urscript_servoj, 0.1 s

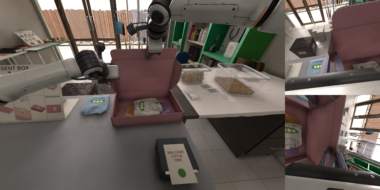R joints 125 18 -109 75 81 -63 -29, 697 -96 1111, 77 1 -64, 64 1 77, 22. L joints 93 30 -84 95 -135 74 67, 674 107 990, 80 -3 -60, -3 -100 0, 18. Torso joints 264. Base. Head -6 36. Camera 157 -9 1249, 80 -8 -59, -10 -99 0
servoj([2.1779, 0.3219, -1.9094, 1.3089, 1.4196, -1.0974, -0.5140]) # right
rq_move(211) # right
servoj([1.6233, 0.5159, -1.4585, 1.6572, -2.3484, 1.2996, 1.1762]) # left
rq_move(220) # left
set_torso([0.264])
set_base([0.000, 0.000, 0.0000])
set_head([-0.1043, 0.6292])

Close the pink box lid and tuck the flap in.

servoj([2.1775, 0.3238, -1.9131, 1.3176, 1.4074, -1.0886, -0.5029]) # right
rq_move(214) # right
servoj([1.6117, 0.5687, -1.4435, 1.6625, -2.2988, 1.1984, 1.0567]) # left
set_base([0.000, 0.000, 0.0002])
